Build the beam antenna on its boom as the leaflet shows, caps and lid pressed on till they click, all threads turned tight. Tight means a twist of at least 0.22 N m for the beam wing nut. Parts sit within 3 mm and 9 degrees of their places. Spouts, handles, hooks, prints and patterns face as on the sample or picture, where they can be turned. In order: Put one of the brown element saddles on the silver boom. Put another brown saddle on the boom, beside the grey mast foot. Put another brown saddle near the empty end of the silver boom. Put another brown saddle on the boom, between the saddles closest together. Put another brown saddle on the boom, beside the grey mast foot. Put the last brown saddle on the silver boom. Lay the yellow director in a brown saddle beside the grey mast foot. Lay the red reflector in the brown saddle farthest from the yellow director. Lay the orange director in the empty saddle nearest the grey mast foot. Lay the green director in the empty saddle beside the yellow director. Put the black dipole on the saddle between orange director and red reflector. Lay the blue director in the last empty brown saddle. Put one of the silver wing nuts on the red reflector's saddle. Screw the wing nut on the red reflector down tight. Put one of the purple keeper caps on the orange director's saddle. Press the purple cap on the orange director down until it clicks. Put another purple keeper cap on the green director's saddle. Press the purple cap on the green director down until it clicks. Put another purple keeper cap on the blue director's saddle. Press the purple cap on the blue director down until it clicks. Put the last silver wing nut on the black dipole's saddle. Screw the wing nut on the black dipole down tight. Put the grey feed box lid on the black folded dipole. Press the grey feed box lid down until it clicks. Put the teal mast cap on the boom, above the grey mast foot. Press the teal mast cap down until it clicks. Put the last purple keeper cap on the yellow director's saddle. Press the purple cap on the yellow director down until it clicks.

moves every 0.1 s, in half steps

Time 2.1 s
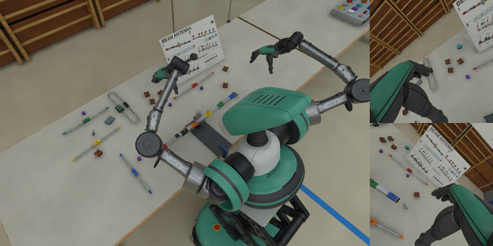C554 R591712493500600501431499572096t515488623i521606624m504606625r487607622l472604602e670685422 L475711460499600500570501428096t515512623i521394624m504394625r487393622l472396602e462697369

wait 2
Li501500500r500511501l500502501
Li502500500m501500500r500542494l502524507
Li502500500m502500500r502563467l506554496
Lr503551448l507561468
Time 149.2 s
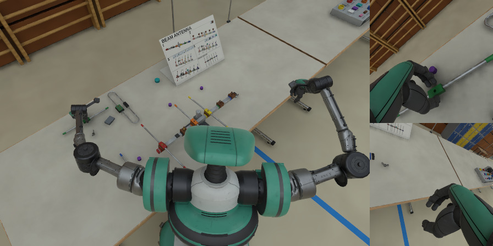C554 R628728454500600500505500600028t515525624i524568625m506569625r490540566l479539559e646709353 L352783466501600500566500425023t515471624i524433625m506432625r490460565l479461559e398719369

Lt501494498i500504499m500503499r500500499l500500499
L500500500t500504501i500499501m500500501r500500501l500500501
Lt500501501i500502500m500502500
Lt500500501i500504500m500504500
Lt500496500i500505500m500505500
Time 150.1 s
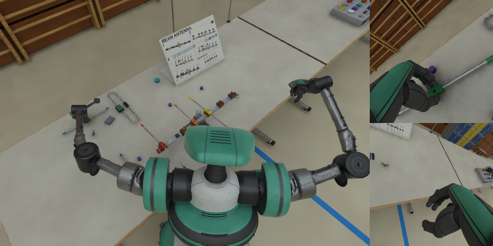C554 R628728454500600500505500600028t515525624i524568625m506569625r490540566l479539559e646709353 L352783466501600500566500425016t515470625i524439626m506439626r490460566l479461560e398719369

Lt501487496i499505498m500504498r500500497l500500498
Lt502479493i499509497m499506496l501500497
Li499509497m499508496r500500497
Li498510497r500500497l501499498
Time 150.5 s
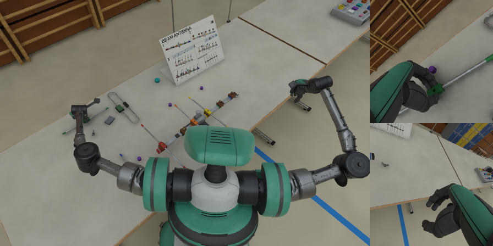C554 R628728454500600500505500600028t515525624i524568625m506569625r490540566l479539559e646709353 L352783466501600500566500425013t515467624i524439625m506439625r490460563l479460557e398719369

Lr500500497l501500498
Lr500500497l500500498
Lr500500497l500500498
hold
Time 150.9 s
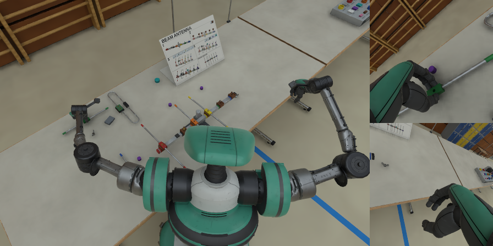C554 R628728454500600500505500600028t515525624i524568625m506569625r490540566l479539559e646709353 L352783466501600500566500425013t515467624i523439625m506439625r490460559l479460554e398719369

L500496500r500499497l500499498
L500484500
L502468498
L507442489500506500500r499499499l500499498
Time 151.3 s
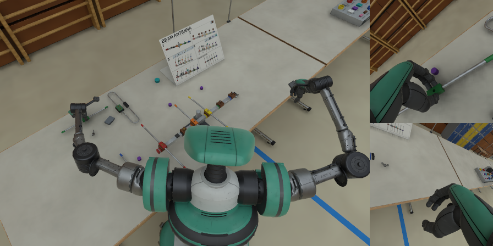C554 R628728454500600500505500600028t515525624i524568625m506569625r490540566l479539559e646709353 L352778465500600500565500424013t515467624i523439625m506439625r491459557l479459552e398718368

L515418483500512500500
L524402474500518500500
L532400469500522500500t501482494r500499499
L546406470500524500500
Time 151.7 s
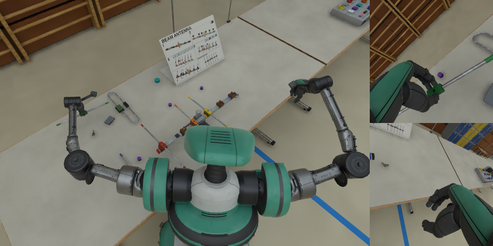C554 R628728454500600500505500600028t515525624i524568625m506569625r490540566l479539559e646709353 L357758460500600501555501416013t515467624i523439625m506439625r490458556l478458551e394715358

L562418475500526500500
L585444487500528498500
L602468500498528498500
L613488509498526498500
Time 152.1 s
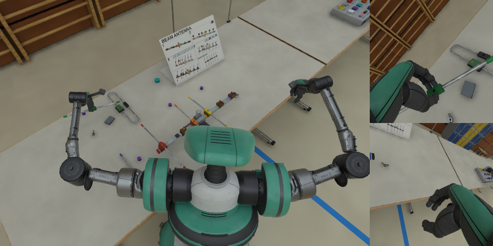C554 R628728454500600500505500600028t515525624i524568625m506569625r490540566l479539559e646709353 L376747458500600501537501407013t515467624i523439625m506439625r490458556l478458551e393714351

L613496511500524498500
L613498511500524498500
L613496511500524498500
L613496511498524498500
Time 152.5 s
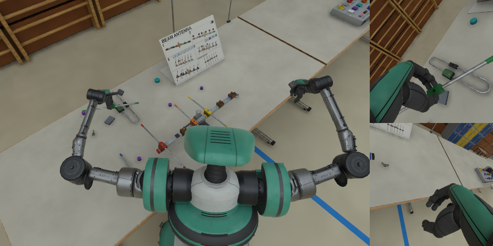C554 R628728454500600500505500600028t515525624i524568625m506569625r490540566l479539559e646709353 L400747460500600501520501402013t515467624i523439625m506439625r490458556l478458551e393714352

L611498510498524500500
L611496512500524500500e506490526
L611496512500524498500e506486532
L611494510500524498500e509486537
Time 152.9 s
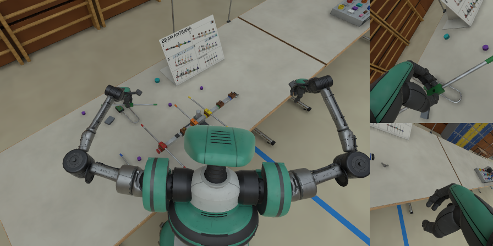C554 R628728454500600500505500600028t515525624i524568625m506569625r490540566l479539559e646708352 L424746463500600500503500400013t515467624i523439625m506439625r490458556l478458551e394712358

L611500510500524500500e513492543
L611496512500524500500e515490545
L609494512500524498500
L609494510500524498500
